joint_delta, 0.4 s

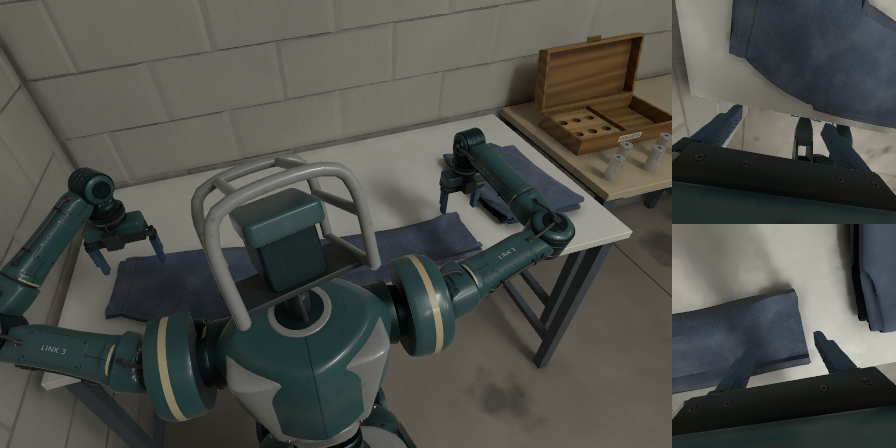R joints 94 78 -83 88 -90 101 10, 427 -497 902, 1 0 -100, 0 -100 0, 80. L joints 119 71 -88 112 113 -115 46, 351 336 1020, -4 0 -100, 0 -100 0, 110. Torso joints 269. Base. Camera -371 0 1673, 73 -13 -67, -24 -97 -7

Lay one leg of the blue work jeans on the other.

R440545478580501420534500 B500500500
